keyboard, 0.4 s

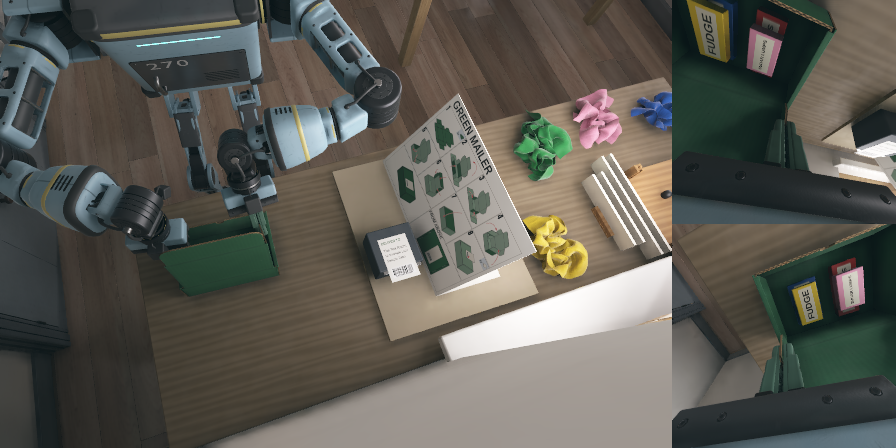R -305 921 276, 2 100 -8, 99 -1 16, 2. L -114 924 338, 20 84 -51, 93 1 37, 2. Base. Camera 1095, 6 93 36, 100 -7 0

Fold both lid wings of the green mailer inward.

R> a2 f9 w5 k11 l3 x2 L> d2 f10 w1 k11 e2 l3 x2
